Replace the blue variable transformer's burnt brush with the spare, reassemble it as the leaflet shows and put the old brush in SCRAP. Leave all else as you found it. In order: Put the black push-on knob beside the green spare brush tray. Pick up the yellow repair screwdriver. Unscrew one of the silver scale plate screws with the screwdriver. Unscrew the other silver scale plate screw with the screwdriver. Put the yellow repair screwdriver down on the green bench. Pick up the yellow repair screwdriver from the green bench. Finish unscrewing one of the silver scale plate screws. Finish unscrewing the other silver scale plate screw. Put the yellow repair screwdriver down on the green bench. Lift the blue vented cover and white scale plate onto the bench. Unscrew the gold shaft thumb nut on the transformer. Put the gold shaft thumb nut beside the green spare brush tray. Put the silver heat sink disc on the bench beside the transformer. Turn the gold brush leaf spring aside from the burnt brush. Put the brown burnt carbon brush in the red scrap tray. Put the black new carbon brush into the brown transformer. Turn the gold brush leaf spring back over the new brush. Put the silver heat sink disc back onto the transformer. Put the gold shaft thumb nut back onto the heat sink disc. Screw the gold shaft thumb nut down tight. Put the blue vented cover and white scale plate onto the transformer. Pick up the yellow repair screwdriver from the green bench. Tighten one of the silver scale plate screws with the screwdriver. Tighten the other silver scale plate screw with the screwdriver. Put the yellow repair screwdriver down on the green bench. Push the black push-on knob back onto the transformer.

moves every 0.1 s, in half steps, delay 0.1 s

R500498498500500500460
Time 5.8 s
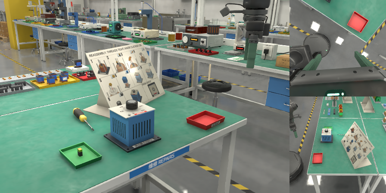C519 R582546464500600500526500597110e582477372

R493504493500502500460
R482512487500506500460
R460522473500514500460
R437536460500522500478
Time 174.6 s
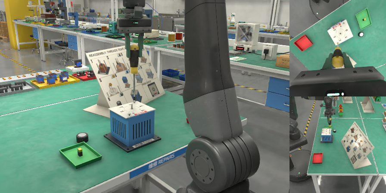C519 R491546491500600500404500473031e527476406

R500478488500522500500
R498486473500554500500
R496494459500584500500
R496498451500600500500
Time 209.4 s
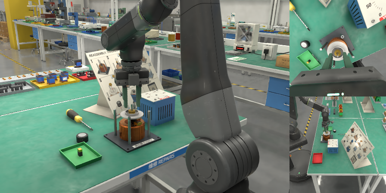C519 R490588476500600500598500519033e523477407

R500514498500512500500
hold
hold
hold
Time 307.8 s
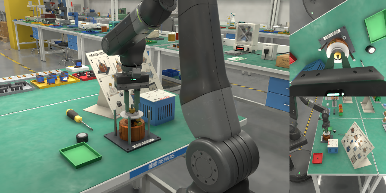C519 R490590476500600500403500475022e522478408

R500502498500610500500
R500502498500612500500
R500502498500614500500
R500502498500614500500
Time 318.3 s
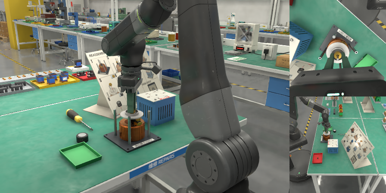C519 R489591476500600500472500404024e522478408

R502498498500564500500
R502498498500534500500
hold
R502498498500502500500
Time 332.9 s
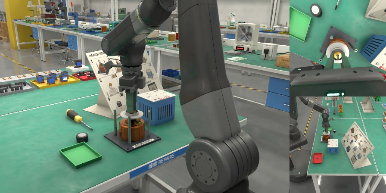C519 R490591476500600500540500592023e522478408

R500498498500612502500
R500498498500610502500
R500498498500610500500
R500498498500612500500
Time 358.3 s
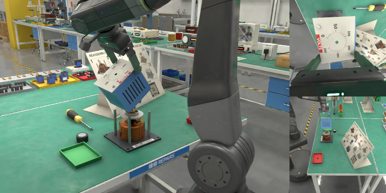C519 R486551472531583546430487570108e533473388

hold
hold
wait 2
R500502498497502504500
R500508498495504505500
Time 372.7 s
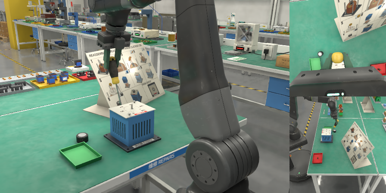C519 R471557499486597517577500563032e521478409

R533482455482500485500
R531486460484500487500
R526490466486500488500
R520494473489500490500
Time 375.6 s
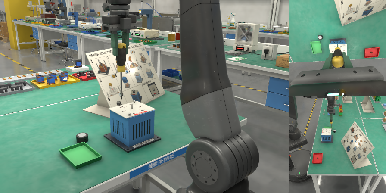C519 R480543488500600500573500568031e523477406

R516492501502402500500
R518498503502388500500
R518498501500386498500
R518500501500386498500
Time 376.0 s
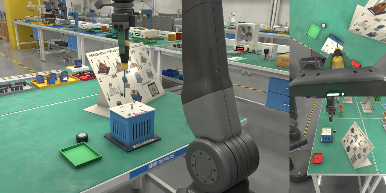C519 R483542489499600501510500599031e525477406

R518498501500384500500
R518498503500384500500
R518498503502384500500
R518498503502384500500
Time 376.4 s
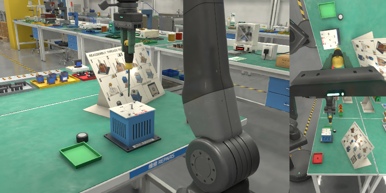C519 R487542489500600500431500573031e526476406

R518498501500386498500
R518500501500388498500
R516502501500396500500
R510506500502432500500
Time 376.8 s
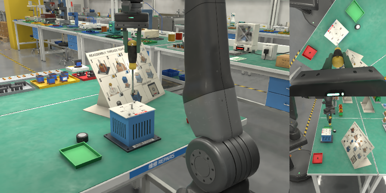C519 R490542490500600500400500497031e527476406

R504512499502468500500
R500510498500488500500
R500504498
hold
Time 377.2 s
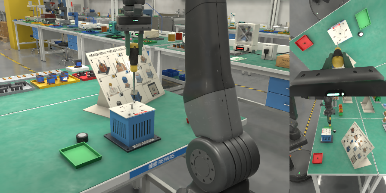C519 R491544491500600500404500473031e527476405

hold
hold
R500502498
R501508496
R501512496
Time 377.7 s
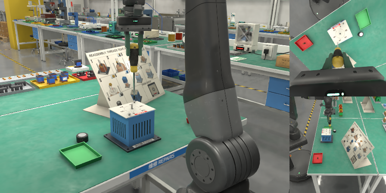C519 R491545491500600500404500474031e527476406

R500512498500502500500
R500508498500518500500
R500506498500542500500
R500506498500576500500
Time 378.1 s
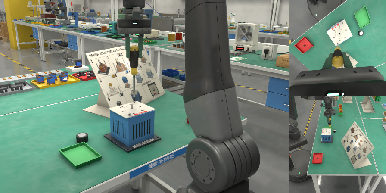C519 R491547490500600500401500483031e527476406

R500504498500604500500
R500504498500616500500
R500504498500620500500
R500504500498620500500
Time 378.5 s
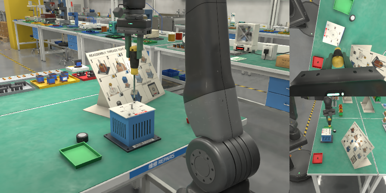C519 R491547490499600501417499555031e527476406

R500504500498620500500
R500504498498620500500
R500504498500620500500
R500504498498620500500
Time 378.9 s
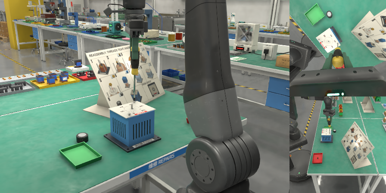C519 R491547491499600501490499600031e527476406

R500504498498620500500
R500504498498620500500
R500504498498620500500
R500504498498620500500
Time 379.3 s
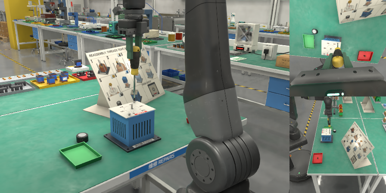C519 R491547491500600501571500570031e527476406

R500504498500622500500
R500504498500622500500
R500504498500620500500
R500504498500620502500
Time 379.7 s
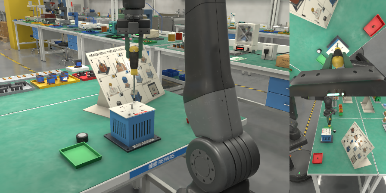C519 R491547491500600500599500488031e527476406

R500504498500620502500
R500504498500620502500
R500504498500620500500
R500504498500620500500
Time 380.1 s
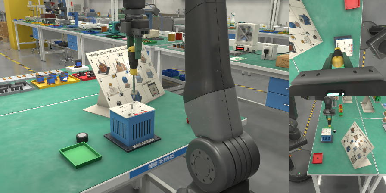C519 R491547491500600500554500416031e527476406

R500504498500620500500
R500504498500620500500
R500504498500616500500
R500504498500592500500
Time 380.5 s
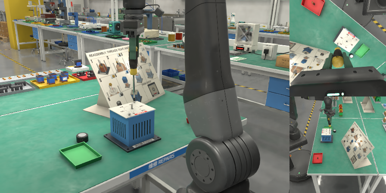C519 R491547491500600500469500405031e527476406

R500504498500560500500
R500504498500530500500
hold
hold
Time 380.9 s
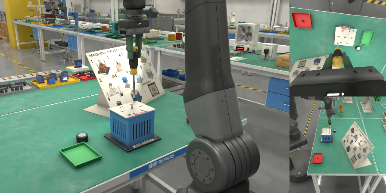C519 R491547490499600500436500423031e527476406

R498494498500496500500
R498488500500482498500
R498484498502444500500
R500488498500408500500
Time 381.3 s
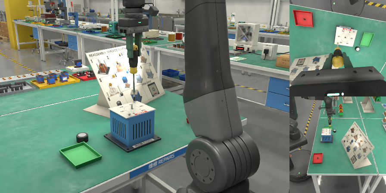C519 R491546491500600500445500417031e527476406

R502492498500390500500
R500496500500386500500
R500496498500386500500
R500498498500386500500
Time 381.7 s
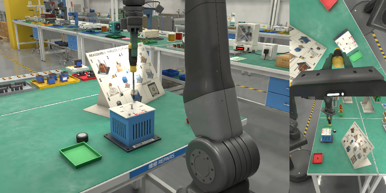C519 R491544491500600500522500403031e527476406

R500500498500386500500
R500498498500386500500
R500498498500386500500
R498498498502386500500
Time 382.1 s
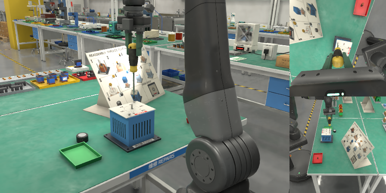C519 R491544491500600500588500453031e527476406

R498498498502384500500
R501498496500384500500
R501498496500386498500
R500498498500386498500
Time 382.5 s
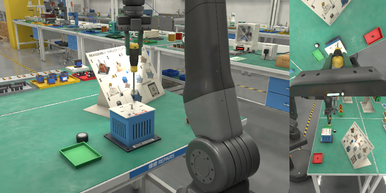C519 R491544491500600500593500536031e527476406

R500498498500386500500
R500500498500386500500
R501498496500386500500
R499498496500384500500
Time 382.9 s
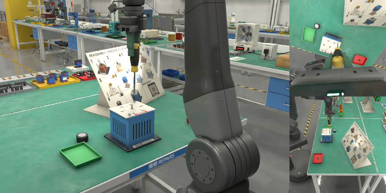C519 R491544491500600500534500594031e527476406

R500498498502384500500
R500500498502386500500
R501502496500386500500
R501506496500392500500
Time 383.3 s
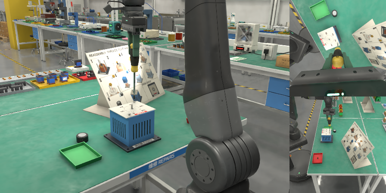C519 R491545491500600500451500587031e527476406

R501512496500428500500
R502514498502470500500
R500510498502508500500
R500504498500538500500
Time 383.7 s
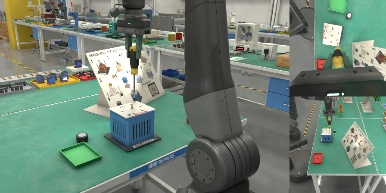C519 R491547491499600500419499559031e527476406

R498504498500574500500
R500504500500604500500
R500504500500618500500
R500504500500622500500
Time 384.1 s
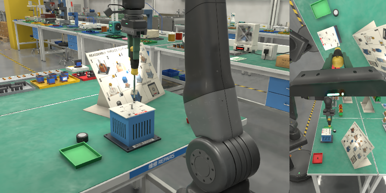C519 R491547491500600500467499594031e527476406

R500504498500622500500
R500504498500622500500
R500504500500622502500
R500502500500622502500
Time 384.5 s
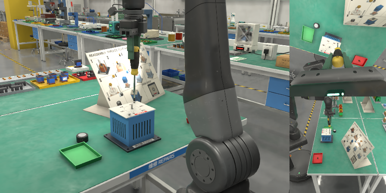C519 R491547491500600501553499585031e527476406

R500502500500622502500
R500502498500622500500
R500502498500622502500
R500502498500622502500
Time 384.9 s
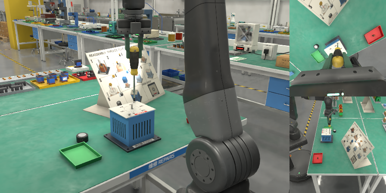C519 R491547491500600500599500512031e527476406

R500502498500622502500
R498502498500622500500
R498502498500622500500
R500502498502622502500
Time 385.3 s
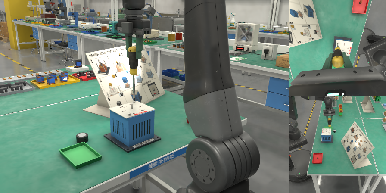C519 R491547491501600500571500430031e527476406

R500502498502622502500
R500502498502622502500
R498502498500622500500
R500502498500616500500
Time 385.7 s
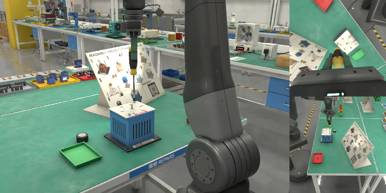C519 R491547491500600500490500400031e527476406

R500502498502590500500
R500500498502560500500
R500494500
R500486500500494500500
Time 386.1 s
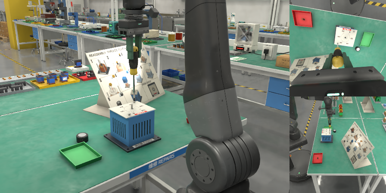C519 R491547490500600500438500422031e527476406

R500484498502448500500
R500488498502408500500
R500492498500388500500
R500496498500386500500
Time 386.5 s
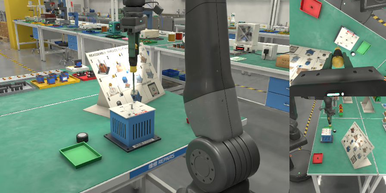C519 R491545491500600501480500402031e527476406

R500498498500386500500
R500498498500386500500
R500498498500386498500
R500498498500386498500
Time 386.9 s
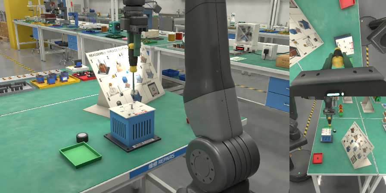C519 R491545491500600500561500420031e527476406

R500498498500384500500
R500498498500384500500
R500498498500386500500
R498500498500386500500
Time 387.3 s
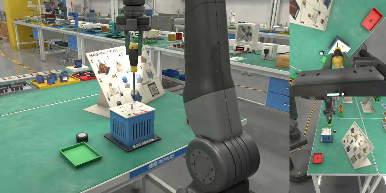C519 R491544491500600500600500494031e527476406

R498500498500386500500
R501498496500386500500
R501498496502386500500
R501498496502386500500
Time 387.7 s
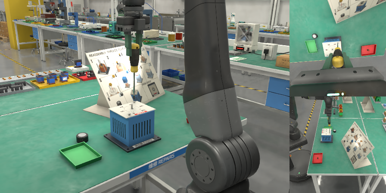C519 R491545491500600500570500571031e527476406

R501498496500384500500
R500498498500384498500
R500498498500386500500
R501498496500386500500
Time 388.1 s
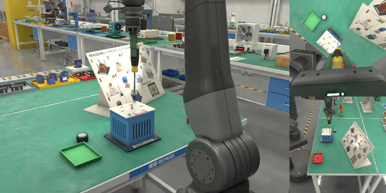C519 R491545491500600500492500600031e527476406

R501502496502386500500
R500506498502392500500
R500512498500426500500
R500514498500466500500
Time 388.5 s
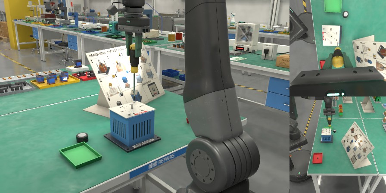C519 R491546491500600500423500564031e527476406

R501510496500488500500
hold
R500502498
hold
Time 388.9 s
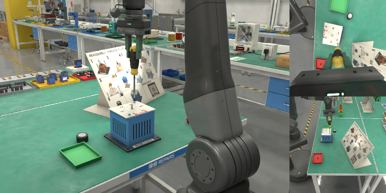C519 R491547491500600500417499556031e527476406

R500502498500504500500
R500502498500520500500
R500504498500544500500
R500504498500578500500
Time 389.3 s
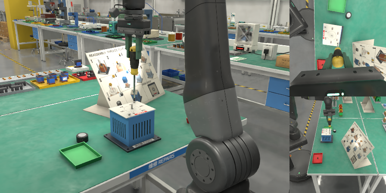C519 R491547491500600500423500564031e527476406

R500504498500606500500
R498504500500618500500
R498504500500620500500
R500504500500622500500
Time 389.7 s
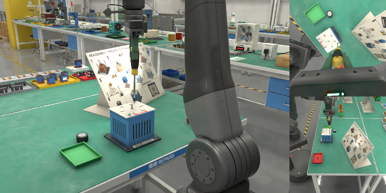C519 R491547491500600500489500599031e527476406

R500504498500622502500
R500504498500622502500
R500502500500622500500
R500502500500622500500
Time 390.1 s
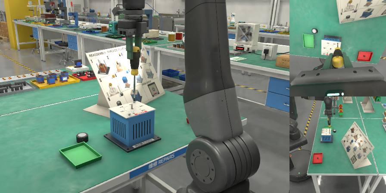C519 R491547491500600501570500571031e527476406

R500502500500622502500
R500502498500622502500
R500502498500622502500
R500502498502622500500
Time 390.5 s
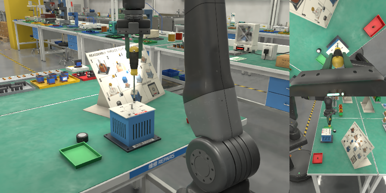C519 R491547491500600500599500490031e527477407

R500502498502622500500
R500502498502622502500
R500502498502622502500
R500502498500622500500
